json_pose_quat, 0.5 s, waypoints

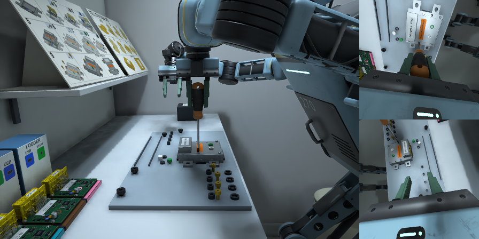R 555 -199 183, 0 66 -75, 100 1 1, 42. L 455 62 189, 1 0 -100, -100 5 -1, 33. Base. Camera 451 759 308, 8 -97 -23, -100 -7 -4
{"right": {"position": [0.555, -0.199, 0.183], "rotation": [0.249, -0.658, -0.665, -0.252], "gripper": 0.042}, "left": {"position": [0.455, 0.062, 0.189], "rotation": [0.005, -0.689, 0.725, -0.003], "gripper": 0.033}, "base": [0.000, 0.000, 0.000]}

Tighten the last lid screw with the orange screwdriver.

{"right": {"rotation": [0.249, -0.657, -0.666, -0.252]}, "left": {"position": [0.457, 0.063, 0.185], "rotation": [0.007, -0.205, 0.979, 0.001], "gripper": 0.000}}
